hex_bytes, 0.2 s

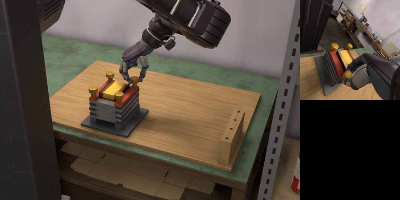R -39 569 1077, 0 100 0, -99 0 -12, 17, tips 12 23 104, 20 52 105, 5 53 105, -8 35 48, -18 35 43. Base. Camera 700, 1 51 86, 100 -1 0

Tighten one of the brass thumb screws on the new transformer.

8068077FD7FD80182BFAF800800800800800800800800800800800800800800800800800800
